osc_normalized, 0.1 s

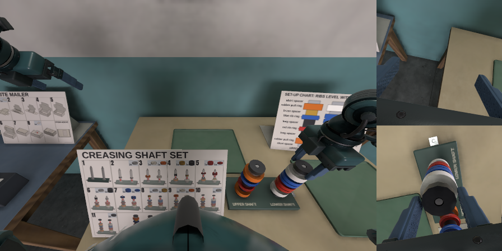R 320 -347 1024, 0 0 -100, -100 -1 0, 52. L 502 409 1197, 61 0 -79, 0 -100 0, 110. Base. Head 0 41. Camera 113 0 1370, 75 0 -66, 0 -100 0

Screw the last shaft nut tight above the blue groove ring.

[0.000, 0.000, 0.000, 0.000, 0.000, 0.000, -0.05, 0.000, 0.000, 0.000, 0.000, 0.000, 0.000, -1.00, 0.000, 0.000, 0.000, 0.000, 0.000]
